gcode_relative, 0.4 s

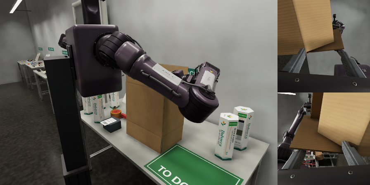R 416 -15 489, -31 94 -16, 24 -9 -97, 75. L 334 407 501, 26 -96 -14, -13 -18 98, 75. Base. Camera -127 -744 725, 44 84 -32, 88 -47 -3

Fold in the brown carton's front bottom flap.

T1 G91 G1 X-1.7 Y-26.5 Z2.7 A0.0 B0.0 C0.0 S75.4
